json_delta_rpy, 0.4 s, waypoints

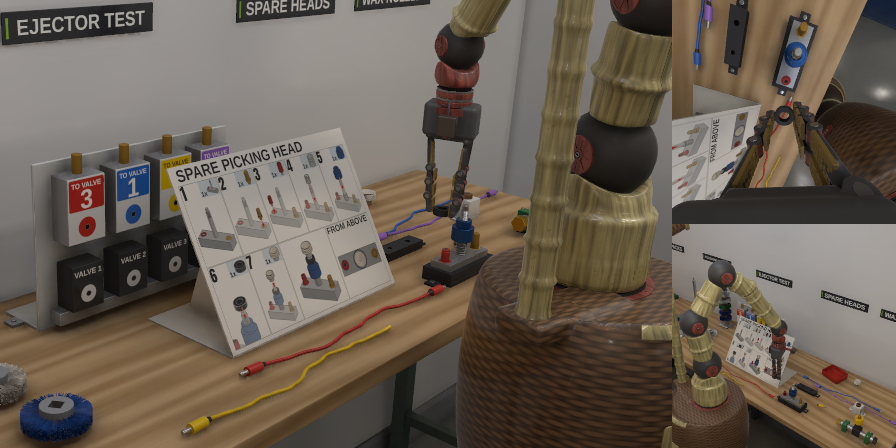R 397 -39 165, 0 1 -100, -82 -57 0, 30. Base. Camera -800 1128 692, 75 -58 -33, -59 -80 6

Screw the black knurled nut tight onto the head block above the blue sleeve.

{"arm": {"position": {"x": 28.3, "y": -79.3, "z": 6.0}, "rotation": {"roll": -0.9, "pitch": -0.2, "yaw": 11.5}, "grip": 0.17}}
